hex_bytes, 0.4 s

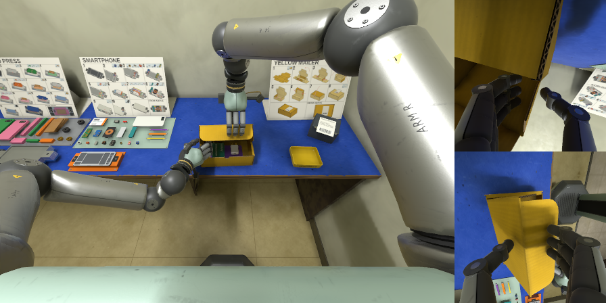R 28 450 471, 0 99 -15, 5 -15 -99, 56, tips 0 -38 145, 23 37 146, 0 36 147, -23 36 147. L -104 534 465, 27 24 93, -96 16 24, 31, tips 0 26 145, 23 -23 146, 0 -23 147, -23 -22 146. Base. Head 0 52. Camera 641, 0 79 61, 100 0 0

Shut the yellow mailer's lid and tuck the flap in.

8008008008008008008E48008008008007F88118008008008008008007FE7DA58684989F7E3C28800800800800800800800800800800800800800800800800800
